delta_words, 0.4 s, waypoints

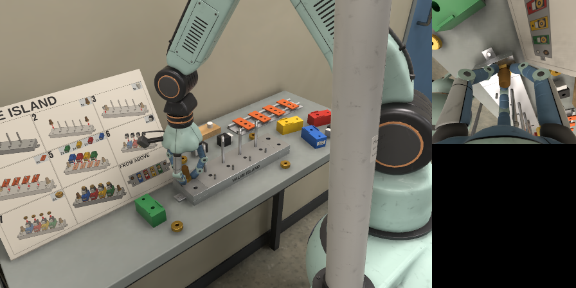R -91 540 707, 0 100 0, 25 0 97, 23, tips 0 -19 147, 18 10 146, -16 10 147. Base. Camera 586, -2 54 84, 100 3 0

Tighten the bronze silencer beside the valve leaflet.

R right 0 cw 4 close 18t500519489i473485483m526484482 B500500500
